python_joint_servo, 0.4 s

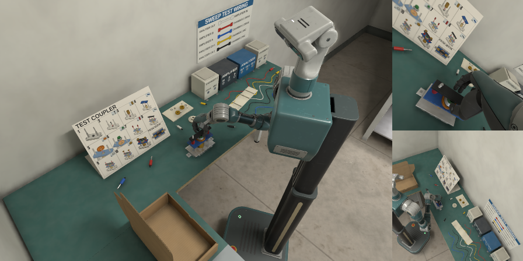R joints -3 18 -21 128 -14 -95 51, 417 -155 116, 2 2 -100, 87 -49 1, 33, tips 15 22 124, 23 71 126, 6 71 125, -10 41 63, -22 40 56. Torso joints 806. Base. Camera 167 746 1113, 20 -66 -72, -96 -29 0
arm.servo_j([-0.060, 0.310, -0.360, 2.238, -0.248, -1.653, 0.898])
arm.gripper.move(0.033)
arm.move_thumb(0.015, 0.022, 0.124)
arm.move_index(0.023, 0.071, 0.126)
arm.move_middle(0.006, 0.071, 0.125)
arm.move_ring(-0.010, 0.041, 0.063)
arm.move_little(-0.022, 0.040, 0.056)
torso.move(0.806)
base.move(0.000, 0.000, 0.000)

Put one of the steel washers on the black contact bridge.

arm.servo_j([-0.053, 0.307, -0.360, 2.251, -0.247, -1.672, 0.892])
arm.move_index(0.023, 0.071, 0.125)
arm.move_ring(-0.010, 0.040, 0.066)
arm.move_little(-0.022, 0.040, 0.058)
